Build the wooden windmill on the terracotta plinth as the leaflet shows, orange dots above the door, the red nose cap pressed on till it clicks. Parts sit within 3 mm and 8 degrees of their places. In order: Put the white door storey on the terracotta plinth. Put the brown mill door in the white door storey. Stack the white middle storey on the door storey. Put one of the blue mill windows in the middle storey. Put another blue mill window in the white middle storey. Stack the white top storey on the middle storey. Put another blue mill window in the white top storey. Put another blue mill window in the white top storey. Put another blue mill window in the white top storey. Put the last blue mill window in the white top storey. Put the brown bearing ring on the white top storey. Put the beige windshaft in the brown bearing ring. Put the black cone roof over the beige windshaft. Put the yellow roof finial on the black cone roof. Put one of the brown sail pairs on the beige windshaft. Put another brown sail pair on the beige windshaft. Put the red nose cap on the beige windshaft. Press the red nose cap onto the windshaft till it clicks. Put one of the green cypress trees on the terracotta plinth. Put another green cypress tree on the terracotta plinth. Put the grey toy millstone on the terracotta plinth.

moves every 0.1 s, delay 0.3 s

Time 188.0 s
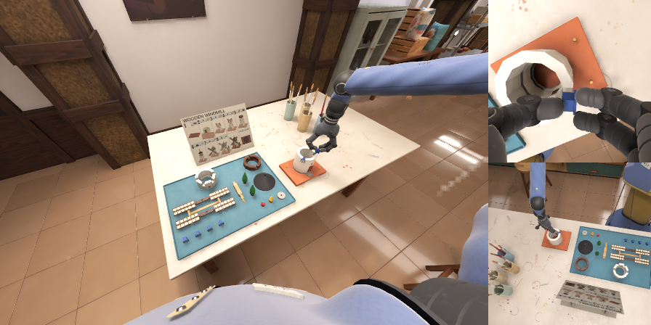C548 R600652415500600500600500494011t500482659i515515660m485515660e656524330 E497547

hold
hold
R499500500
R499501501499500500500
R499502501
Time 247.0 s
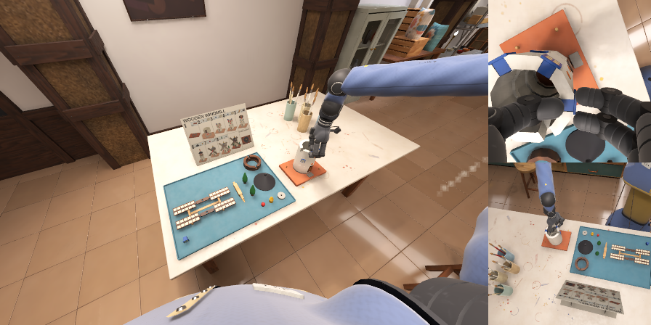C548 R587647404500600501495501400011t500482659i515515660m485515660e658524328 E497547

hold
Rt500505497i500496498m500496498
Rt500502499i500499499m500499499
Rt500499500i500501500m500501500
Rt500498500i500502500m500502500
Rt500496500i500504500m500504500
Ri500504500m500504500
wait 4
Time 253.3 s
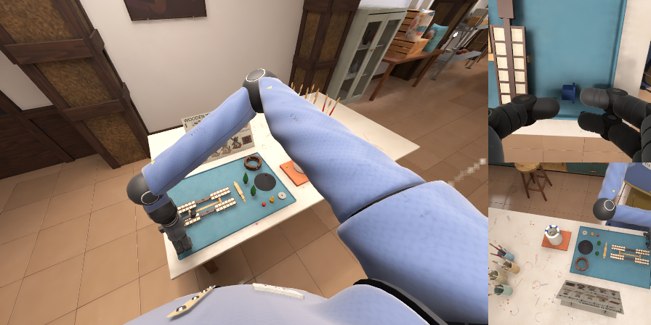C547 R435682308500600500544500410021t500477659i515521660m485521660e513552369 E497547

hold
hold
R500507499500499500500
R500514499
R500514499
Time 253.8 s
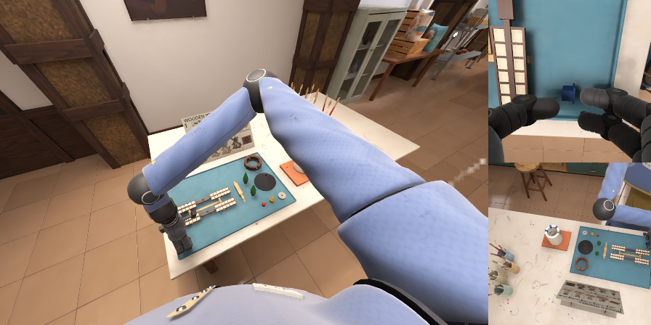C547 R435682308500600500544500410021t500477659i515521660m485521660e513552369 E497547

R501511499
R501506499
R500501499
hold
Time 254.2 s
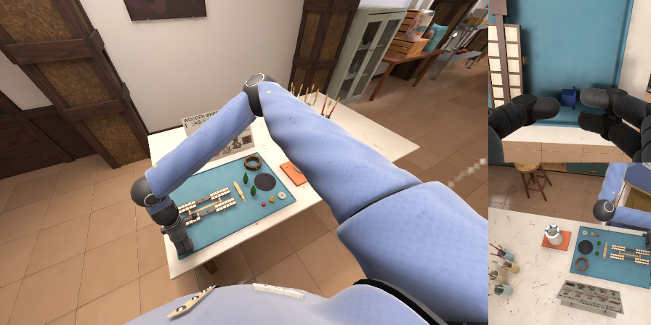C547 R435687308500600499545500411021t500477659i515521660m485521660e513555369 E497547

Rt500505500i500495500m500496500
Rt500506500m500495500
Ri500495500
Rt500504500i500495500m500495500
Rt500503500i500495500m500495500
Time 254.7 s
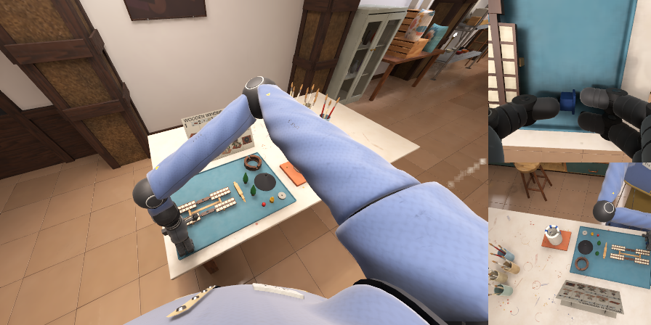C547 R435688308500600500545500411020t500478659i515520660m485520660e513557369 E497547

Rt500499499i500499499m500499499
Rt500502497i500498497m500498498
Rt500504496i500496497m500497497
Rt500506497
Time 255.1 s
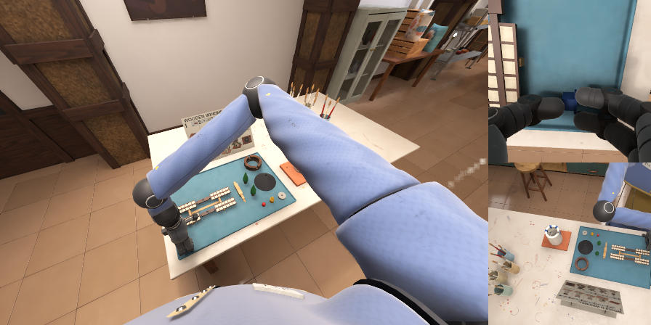C547 R435688308500600500545500411011t500483659i515516661m485516660e513557369 E497547

Rt500506497i500495498m500496498
hold
Rt500506497
hold
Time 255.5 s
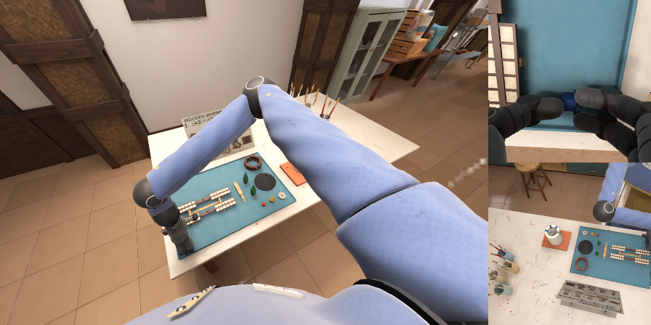C547 R435688308500600500545500411011t500482658i515515660m485515660e513557369 E497547

R500497499
R500487500
R503476502500501500500
R513471508500503500500
R524473516500506499500
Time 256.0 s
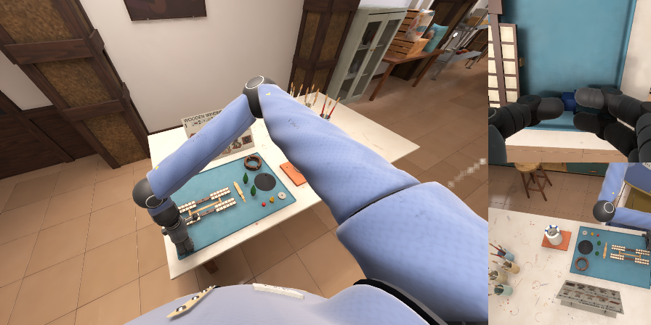C547 R435687308500600499545500411011t500482659i515515660m485515660e513557369 E497547

R533476523500509500500
R539479528500510500500
R542482530500511499500e555483509
R542484529500512499500e557483507
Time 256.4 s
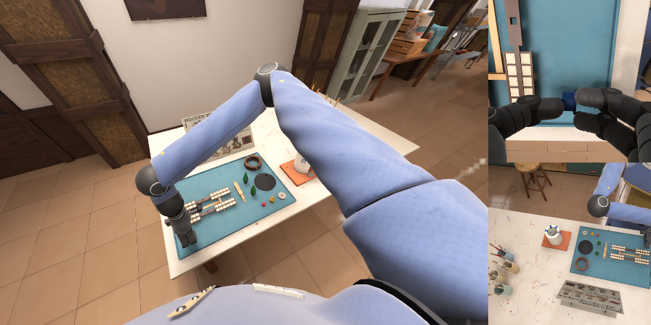C547 R443676314500600500539500408011t500482659i515515660m485515660e521548372 E497547

R542484529500513499500e560485505
R543485529500513499500e561487502
R542486530500514499500e560488499
R542487530500514499500e558488496
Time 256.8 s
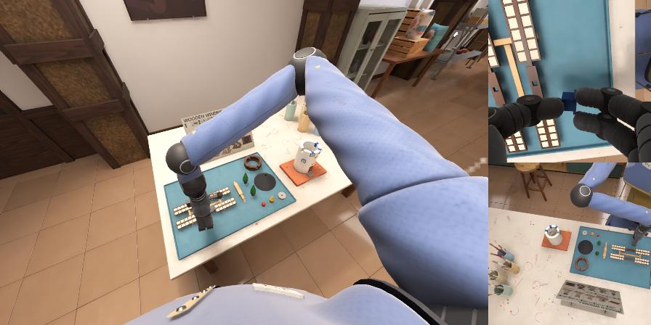C548 R461668327499600500522500403011t500482659i515515660m485515660e544541375 E497547

R542487530500515499500e557489493
R542487530500515499500e558490491
R542486530500515499500e556490488
R542486529500516499500e553489486
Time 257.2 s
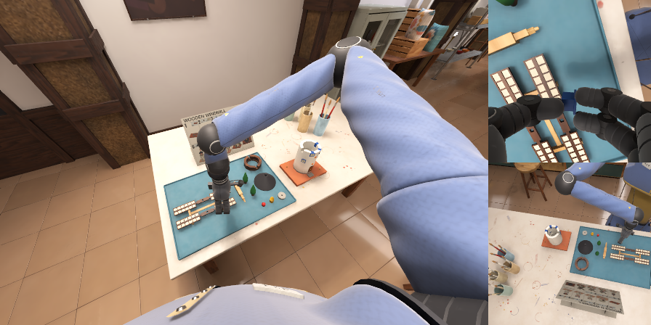C548 R479662340499600500501500400011t500482659i515515660m485515660e570535375 E497547

R542487529500516499500
R542486530501516500500
R543487530501516500500
R543486530500516499500e544492480
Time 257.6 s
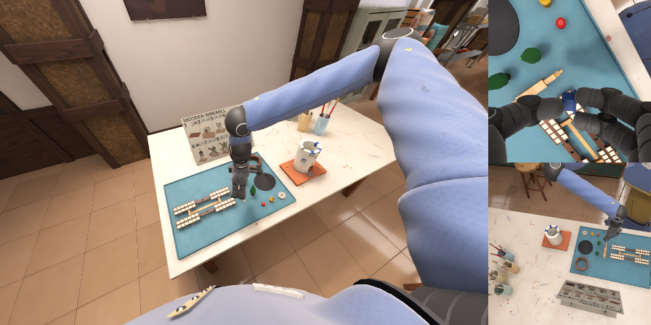C548 R498657354500600499478499403011t500482659i515515660m485515660e594530369 E497547

R542486529500515499500e541491479
R541486529500515499500e538495479
R542486530500515499500e537493478
R542485530501515499500e529480478
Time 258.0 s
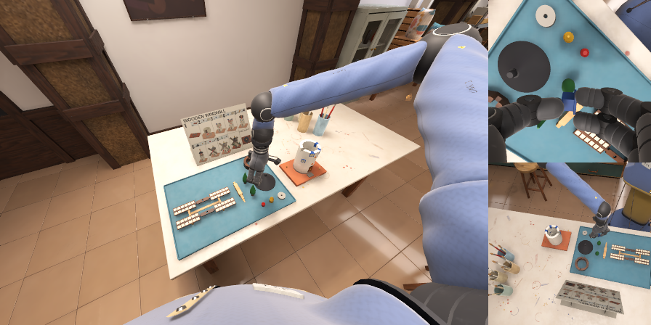C548 R517652367499600499455499411011t500482659i515515660m485515660e615527361 E497547

R542486529501515499500e525480479
R541485530500514499500e526490480
R542487529500513500500e526496480
R543487530501513499500
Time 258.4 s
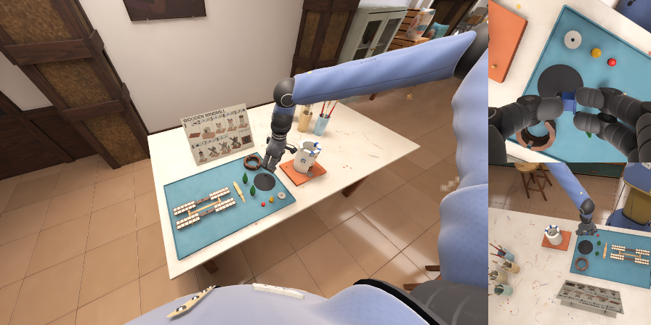C548 R536646381500600500436500423011t500482659i515515660m485515660e631521351 E497547

R542487530501513499500
R542488529500512499500
R542490529500510499500
R539493527501509499500e510500491
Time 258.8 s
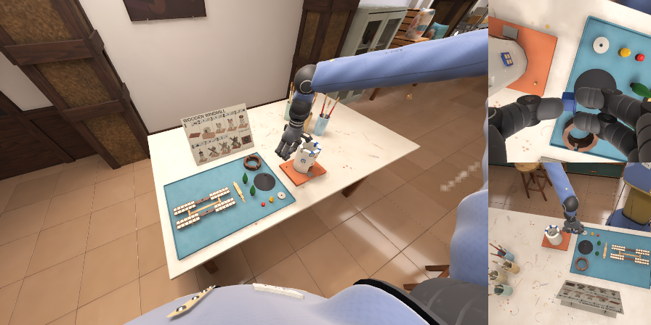C548 R554640395499600500422499438011t500482659i515515660m485515660e641518342 E497547

R531498521501507499500
R521502514501505499500
R510503507
hold
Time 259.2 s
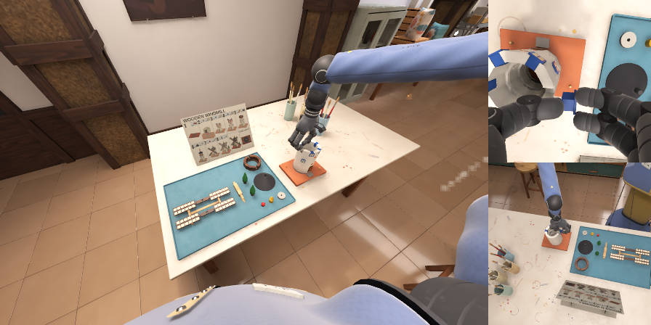C548 R572637407499600500413499451011t500482659i515515660m485515660e648518336 E497547

hold
hold
hold
hold
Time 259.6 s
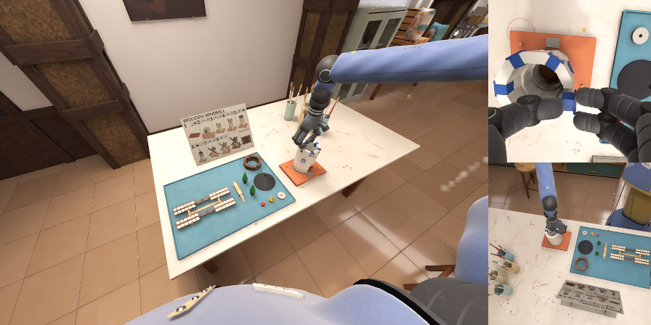C548 R577639410500600500412500453011t500482659i515515660m485515660e649519336 E497547

hold
R498498499
hold
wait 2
R499500498
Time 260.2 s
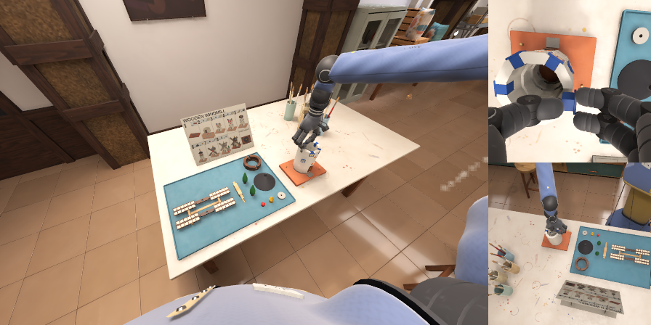C548 R576638410500600500412500453011t500482659i515515660m485515660e649519336 E497547

R499501498
R499502498
R499503499501500500500
R499503499
R499503499
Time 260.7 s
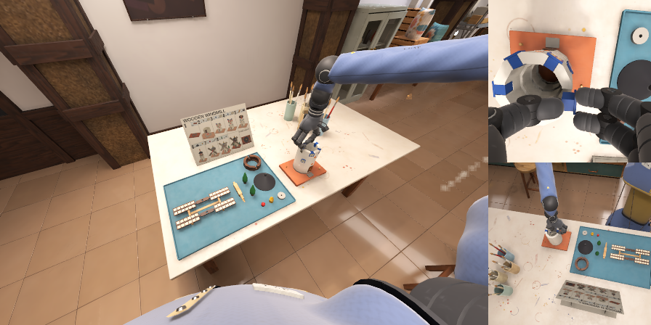C548 R576639410500600500412500453011t500482659i515515660m485515660e649519336 E497547

R499503499
R499503499
R499503499
R499503499
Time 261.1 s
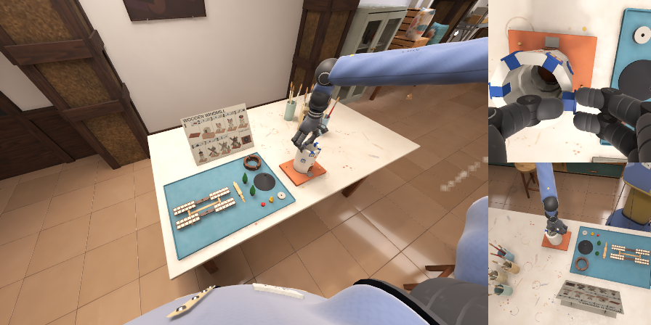C548 R576641410500600501412501453011t500482659i515515660m485515660e649520336 E497547

R499502499
R499502499
R499502499
R499503499
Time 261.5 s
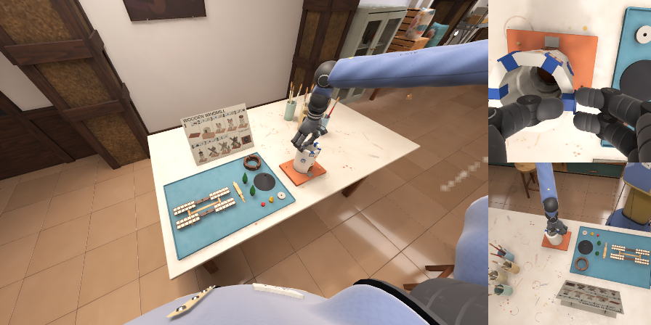C548 R576643410500600501412501453011t500482659i515515660m485515660e649522336 E497547

R499503499
R499503499
R499503499
R499503499
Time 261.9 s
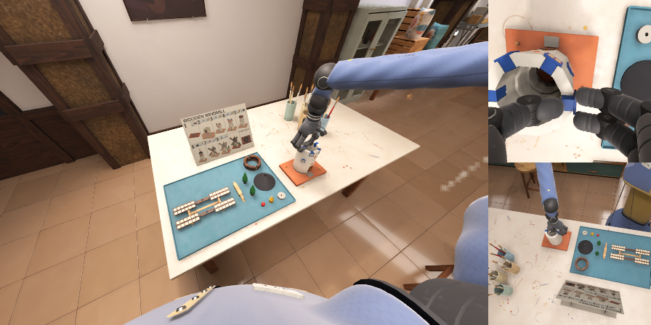C548 R576644410500600501412501453011t500482659i515515660m485515660e649523337 E497547

R499502499
hold
hold
Rt500505497i500496499m500497499
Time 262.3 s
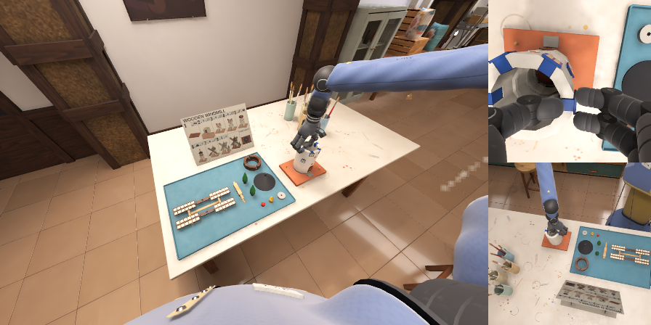C548 R576647410500600501412501453011t500482659i515515660m485515660e649524337 E497547

Rt500502499i500499500m500499500
Rt500499500i500501500m500501500
Rt500497500i500502500m500502500
Rt500496500i500504500m500504500
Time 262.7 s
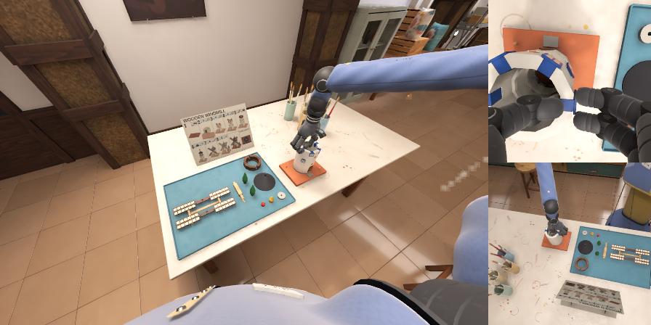C548 R576647410500600501412501453011t500482659i515515660m485515660e649524337 E497547

Ri500504500
hold
hold
Rm500501500
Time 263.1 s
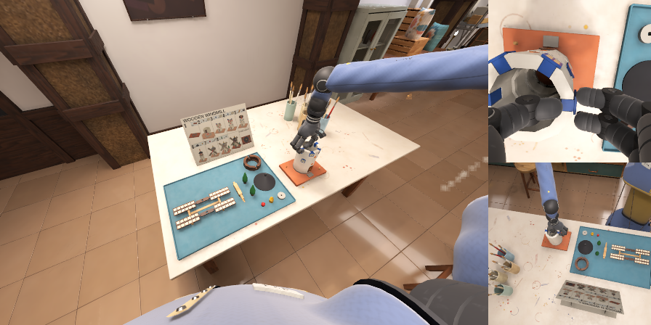C548 R576647410500600501412501453015t500480659i515517660m485517660e649524337 E497547

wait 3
R499492499
R499484499t500496500i500504500m500504500
R496480499500497500500t500488500i500513500m500513500e498489499
R493480500500494500500t500483506i500521510m500520510
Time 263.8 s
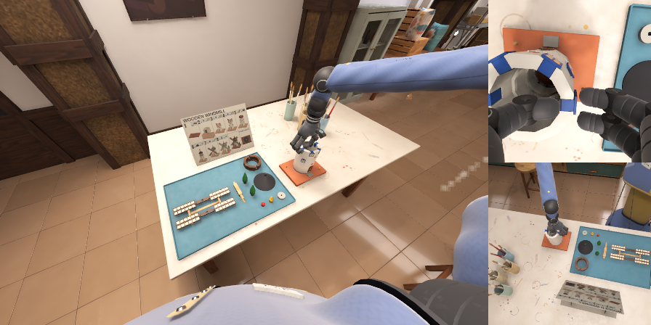C548 R576647410500600501412501453019t500478659i515520660m485520660e649524337 E497547

R487483501500492499500t500480515i500521516m500521516
R483488502500491499500t500475517i500526516m500526516
R478492503500490500500t500473512i500527509m500527509
R477495503500489500500t500473505i500520503m500520503
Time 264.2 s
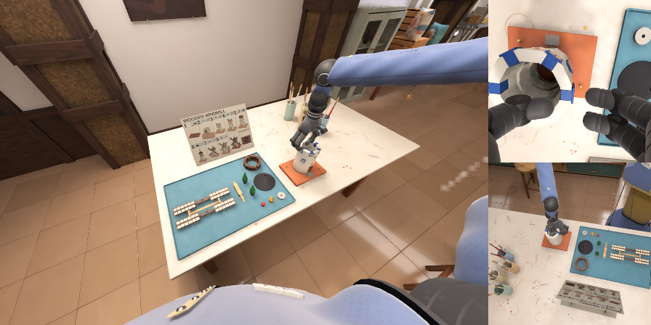C548 R575640411500600501414501449039t500468660i515530662m485530662e649520336 E497547

R477499503500489500500i500517501m500517501
R477501503500489500500i500510500
R478504503500488500500e484500512
R480505503500488500500e485500511
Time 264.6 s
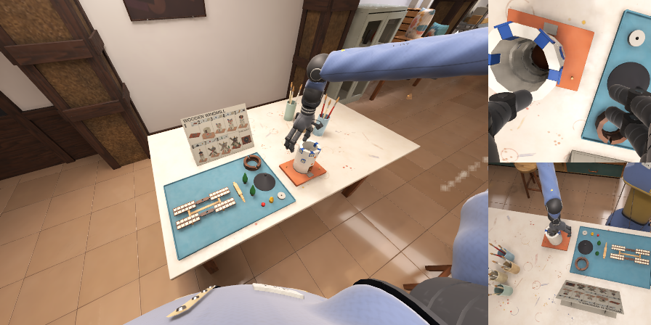C548 R568637412500600501421501439094t500441677i515558678m485558678e643517341 E497547

R481506502500489500500e485502511
R482507502500489500500
R483508502500489500500
R484508502500489500500
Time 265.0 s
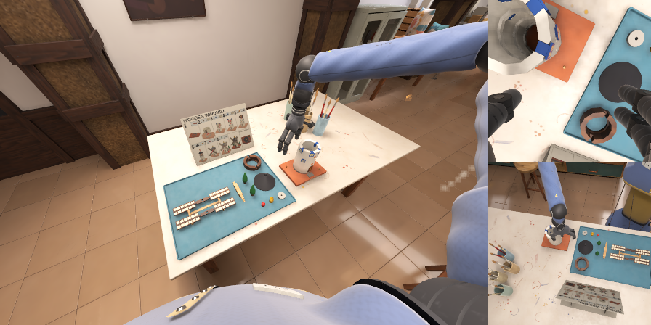C548 R558639414500600501435501424120t500428677i515571678m485570678e636516346 E497547

R484508502500488500500
R484508502501488500500
R484508502501489500500
R484508501500489500500
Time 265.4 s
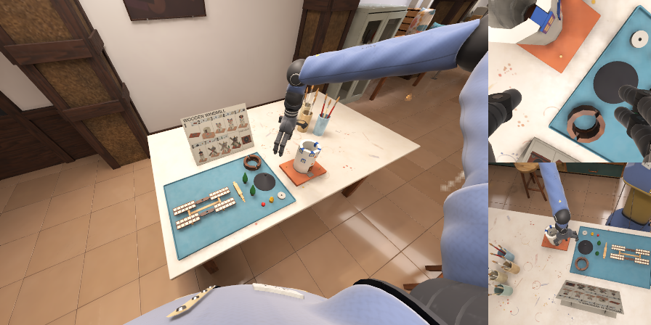C548 R551643415500600500449500414120t500428677i515571678m485570678e630517350 E497547

R484508501500489500500
R484509501500489500500
R484509501500488500500e485503509
R485509502500488500500
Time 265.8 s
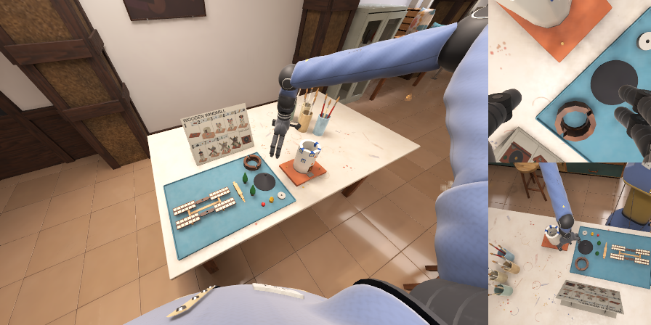C548 R544647416501600501465501406120t500428677i515571678m485570678e624518354 E497547

R485508502500489500500
R485509502500489500500
R484510502501489501500
R484511501501489501500
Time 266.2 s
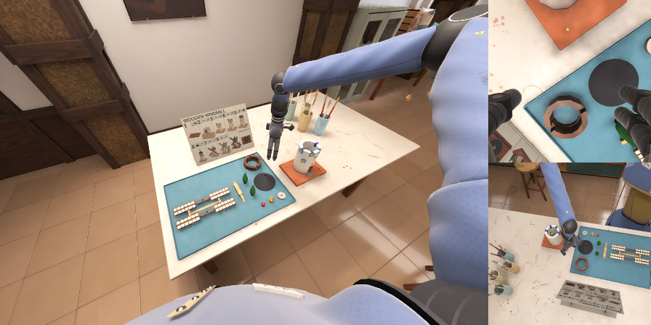C548 R538651417501600500480500402120t500428677i515571678m485570678e617520358 E497547

R485510501500488500500
R484510502500488500500
R483511502500489500500
R484511502501489500500
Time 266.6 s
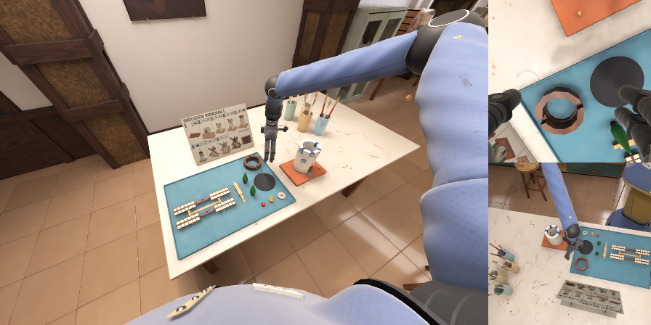C548 R531657418500600500499500400120t500428677i515571678m485570678e612522361 E497547

R483512502501489500500e481506508
R483513501500489500500
R482514502500488500500
R483515503500488500500
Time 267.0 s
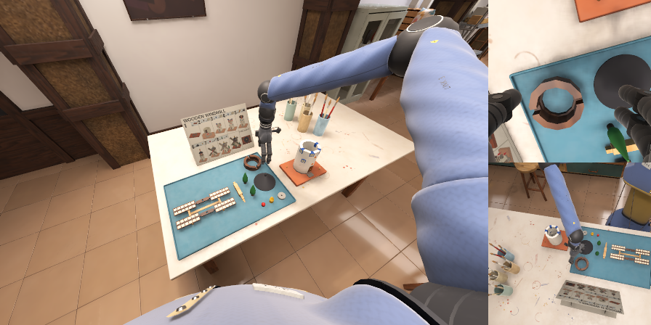C548 R525662420500600500517500401120t500428677i515571678m485570678e605524365 E497547

R483516502500490500500
R485516501501491500500
R489514501501493500500
R493510500501495500500
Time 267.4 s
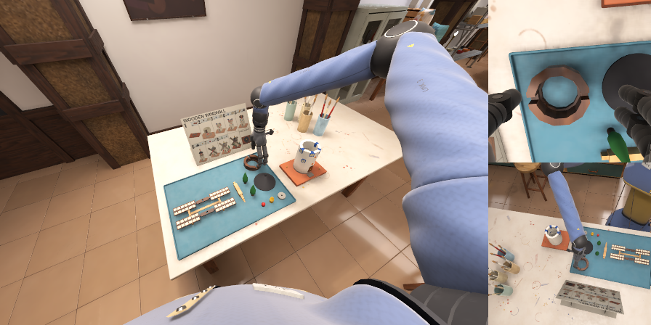C548 R518669421500600499534499406120t500428677i515571678m485570678e596527368 E497547

R496505499
hold
R500499499500500501500
hold
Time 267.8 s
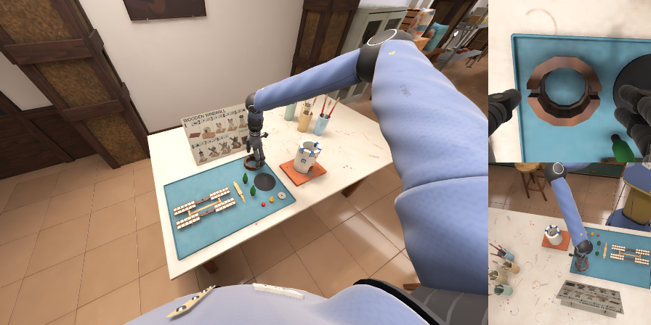C548 R513676422501600500544500410120t500428677i515571678m485570678e590531370 E497547

hold
R498509500
R497519501
R498522501
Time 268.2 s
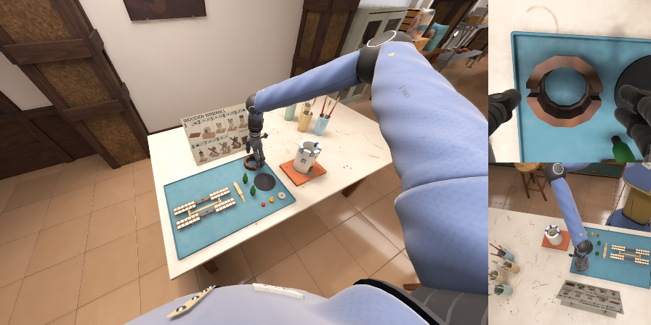C548 R513676422500600500545500410120t500428677i515571678m485570678e591531370 E497547

R499516500e493512503
R500508499
R499501499
hold
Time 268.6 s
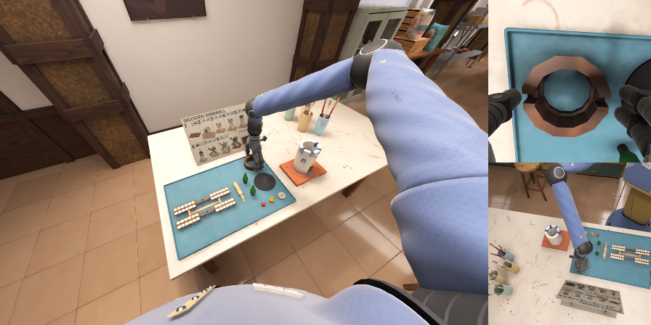C548 R512683423500600500545500410120t500428677i515571678m485570678e589536371 E497547

Rt500505500i500496500m500497500
Rt500506500m500496500
Ri500496500
Rt500498500i500495500m500496500
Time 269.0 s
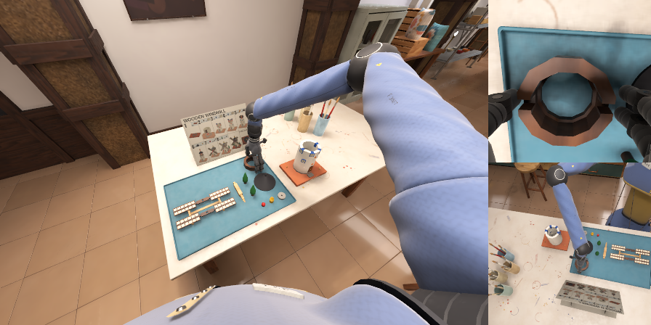C548 R512686423500600500545500410120t500428677i515571678m485570678e588537372 E497547

Ri500495500m500496500
Ri500495500m500496500
Ri500495500m500496500
Ri500495500m500496500
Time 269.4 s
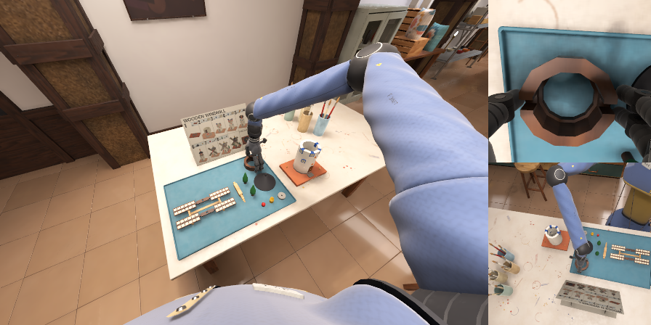C548 R512686423500600500545500410112t500432677i515567678m485567678e588537372 E497547

Ri500495500m500496500
Ri500495500m500496500
Ri500495500m500495500
Ri500501500
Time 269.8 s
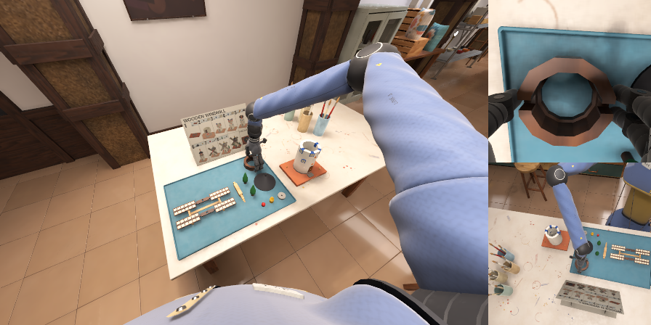C548 R512686423500600500545500410109t500429677i515560678m485561678e588537372 E497547

Ri500501500m500500499
Rt500513500i500495500m500496500
Rt500521501i500487500m500489500
Rt500527500i500482499m500483500
Rt500524500i500481499m500482499
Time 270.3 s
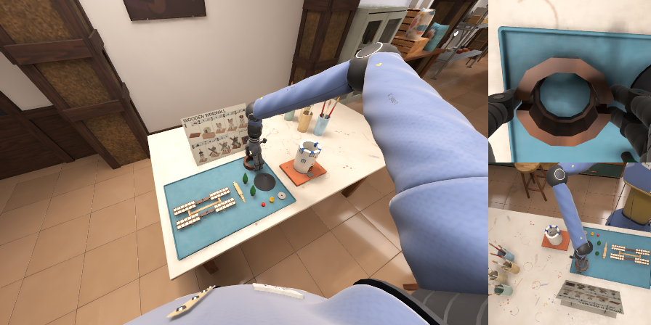C548 R512686423500600500545500410108t500428677i515559678m485558678e588537372 E497547

Rt500525500i500480499m500481499
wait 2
R500486499
R501473499
R509463498
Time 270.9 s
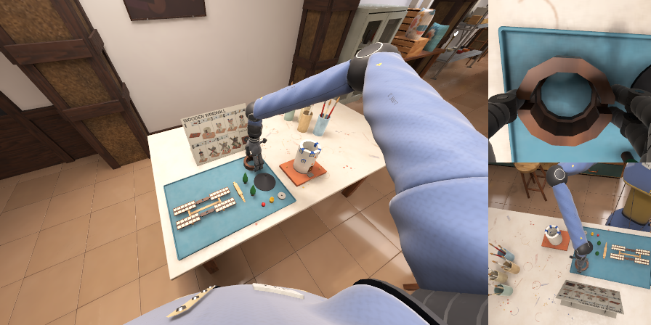C548 R512686423500600500545500410103t500432677i515558678m485558678e588537372 E497547

R518460496
R525458496e531487489
R530459496499499500500e535490487
R534462496
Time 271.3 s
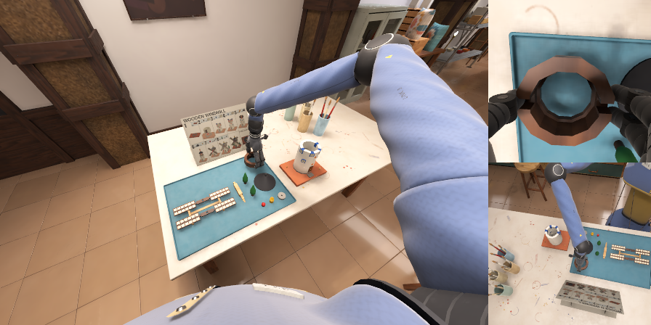C548 R514677422500600500545501410103t500432677i515558678m485558678e592531370 E497547

R534462496
R534462495
R535462495
R536463495e526479481
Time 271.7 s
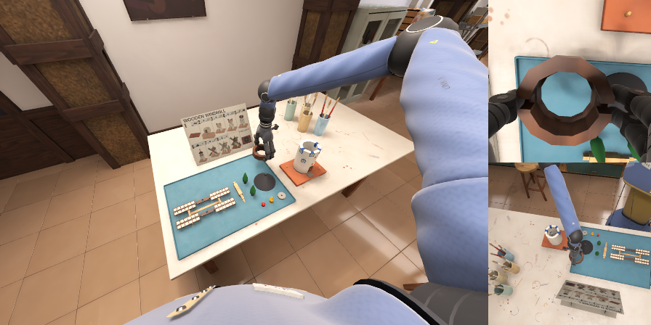C548 R525662421499600500545501411103t500432677i515558678m485558678e607523363 E497547

R537465495
R537466495
R537469495
R535476495
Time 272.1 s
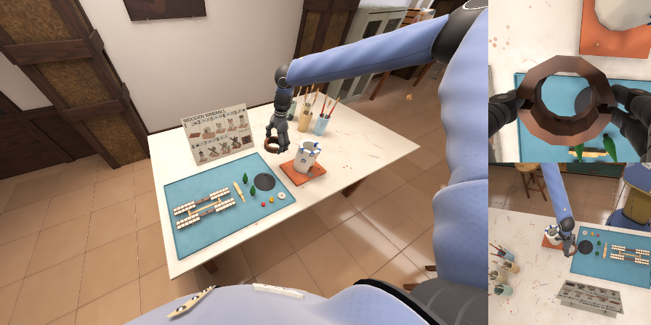C548 R543644419499600500545501411103t500432677i515558678m485558678e621513354 E497547

R534486495e519494484
R539493495
R545497494
R546501493500500499500
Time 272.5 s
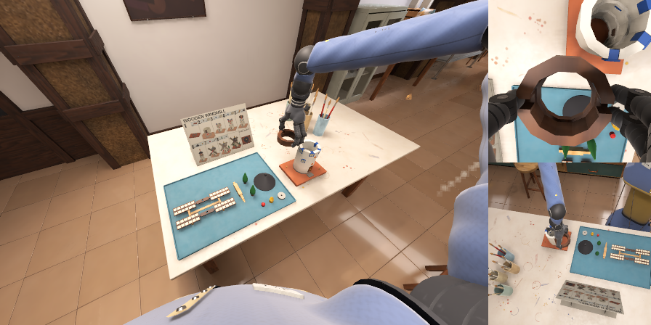C548 R557632418499600500545501411103t500432677i515558678m485558678e633507345 E497547

R542504494e522506484
R529508496e514505490
R515511497
R505508498
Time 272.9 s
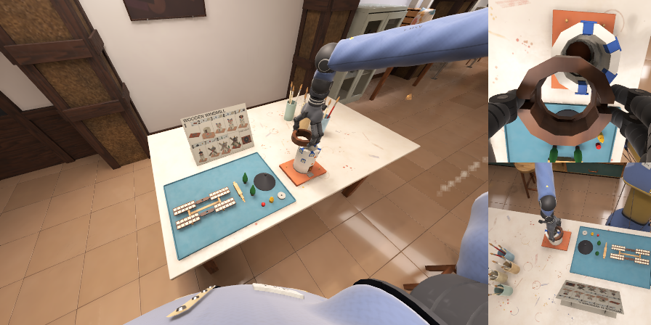C548 R578630416500600500545500411103t500432677i515558678m485558678e644507336 E497547

R501502499
hold
hold
hold
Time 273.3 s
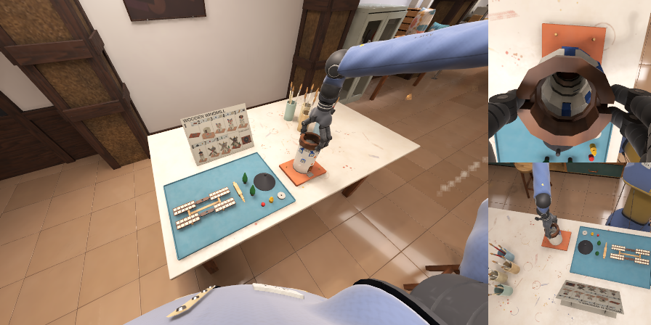C548 R586635415500600500545500411103t500432677i515558678m485558678e648509333 E497547

R500500499
R501502499
R501502499501500500500
R501502499
